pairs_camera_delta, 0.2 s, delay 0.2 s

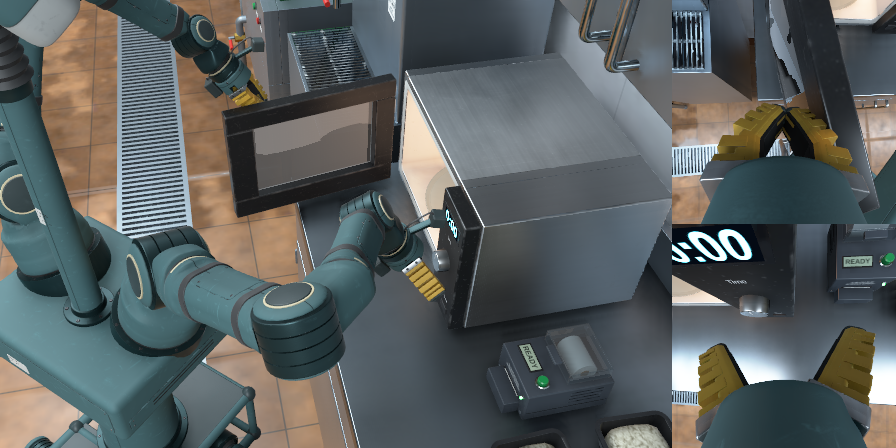R 152 79 1312, 53 46 71, 35 65 -67, 87. L -161 -251 1558, 59 57 57, 2 70 -72, 0. Camera 1166, 0 -72 -70

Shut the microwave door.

R: position x=+0 y=+0 z=+0 | L: position x=+46 y=+62 z=-71 rotation rx=+0.1 ry=+1.0 rz=-0.5
